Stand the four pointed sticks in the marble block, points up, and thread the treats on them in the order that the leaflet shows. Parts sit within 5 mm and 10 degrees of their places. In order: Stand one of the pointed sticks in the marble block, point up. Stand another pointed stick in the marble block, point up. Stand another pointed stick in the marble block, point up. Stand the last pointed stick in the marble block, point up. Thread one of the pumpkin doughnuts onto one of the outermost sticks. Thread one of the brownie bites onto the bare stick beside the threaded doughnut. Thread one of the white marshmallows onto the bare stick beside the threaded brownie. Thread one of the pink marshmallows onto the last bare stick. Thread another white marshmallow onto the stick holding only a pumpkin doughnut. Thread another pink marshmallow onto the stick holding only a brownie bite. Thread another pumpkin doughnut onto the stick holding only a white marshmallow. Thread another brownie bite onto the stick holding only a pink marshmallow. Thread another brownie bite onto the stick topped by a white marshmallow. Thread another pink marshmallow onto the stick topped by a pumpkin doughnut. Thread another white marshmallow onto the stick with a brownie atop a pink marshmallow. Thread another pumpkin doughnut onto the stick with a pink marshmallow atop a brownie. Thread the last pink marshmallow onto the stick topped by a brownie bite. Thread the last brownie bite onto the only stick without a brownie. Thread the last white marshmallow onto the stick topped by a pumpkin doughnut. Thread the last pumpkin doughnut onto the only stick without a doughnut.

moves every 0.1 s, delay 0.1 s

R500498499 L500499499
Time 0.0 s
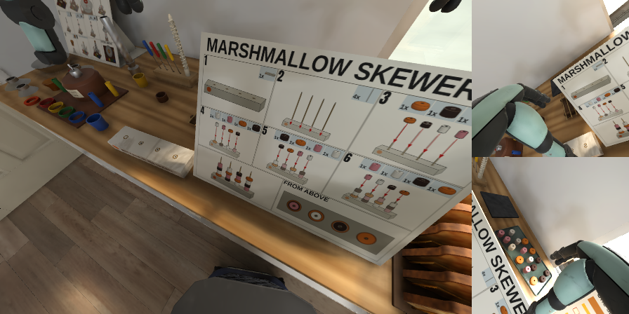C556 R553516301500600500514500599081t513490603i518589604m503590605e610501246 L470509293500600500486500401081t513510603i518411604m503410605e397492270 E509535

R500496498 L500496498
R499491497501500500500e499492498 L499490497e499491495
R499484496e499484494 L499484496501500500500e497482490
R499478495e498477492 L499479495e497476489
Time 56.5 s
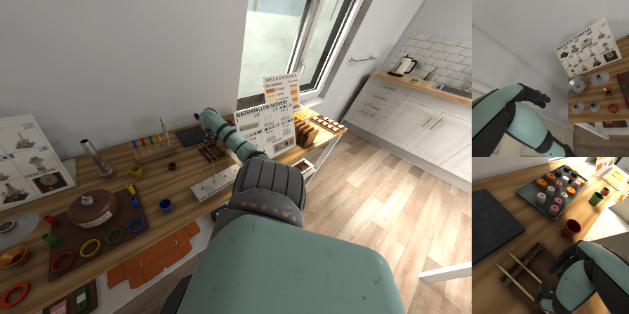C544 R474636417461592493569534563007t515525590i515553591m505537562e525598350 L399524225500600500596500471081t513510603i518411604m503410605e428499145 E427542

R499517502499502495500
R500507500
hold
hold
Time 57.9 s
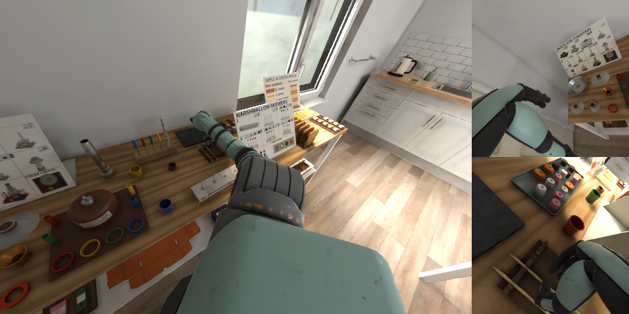C544 R473643419470595492575529560007t515525590i515553591m505537562e518597351 L399524225500600500596500471081t513510603i518411604m503410605e428499145 E427542

R501515499
R501511499
R501505499
R501500499
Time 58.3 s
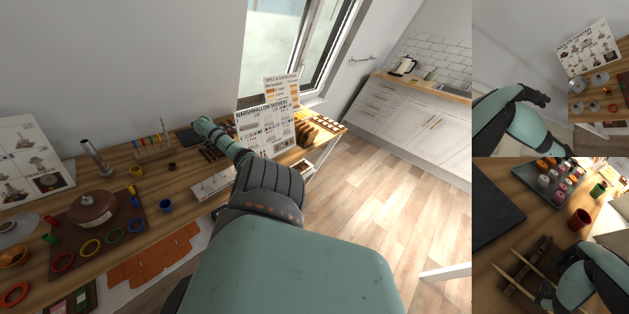C544 R473649419470595492575529559007t515525590i515553591m505537562e517598351 L399524225500600500596500471081t513510603i518411604m503410605e428499145 E427542

hold
hold
Rt500504500i500495500
hold
Rt500504500i501495500
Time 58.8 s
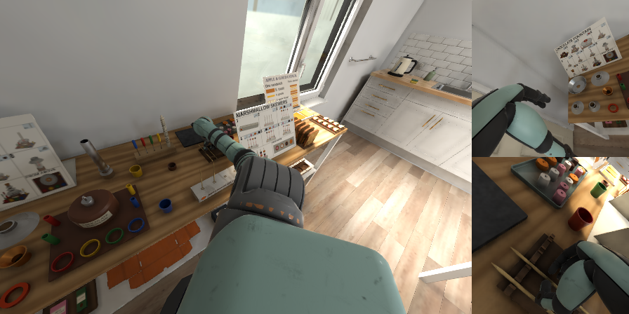C544 R473650419470595492575529559004t515527590i515551592m505537562e517598351 L399524225500600500596500471081t513510603i518411604m503410605e428499145 E427542

Rt500503500i501495500
Ri501495500
Rt500502500i500495500
Rt500503500
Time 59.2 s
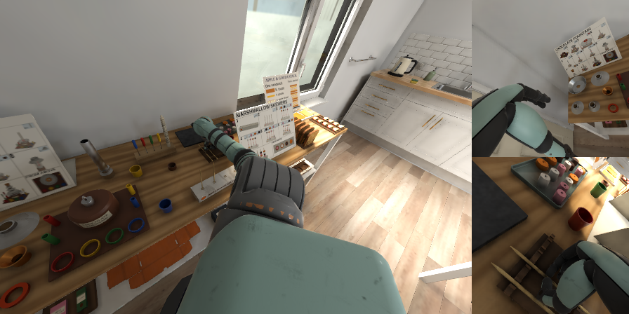C544 R473650419470595492575529559000t515531590i516545592m505537562e517598351 L399524225500600500596500471081t513510603i518411604m503410605e428499145 E427542

Rt500501500i500499500
Rt500501499i500498498m500500499
Rt501502499i501497498m500500497
R500497499i501496498
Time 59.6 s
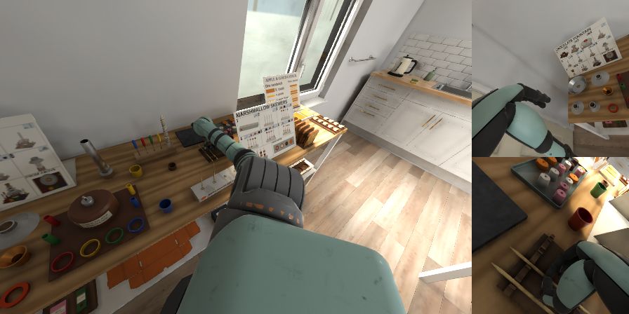C543 R473650419470595492575529559000t515531590i516544592m505537562e517598351 L399524225500600500596500471081t513510603i518411604m503410605e428499145 E427542

R500494499500501501500t500503499m500500497
R501490499m500500497
R501487498
R500486498m500500498
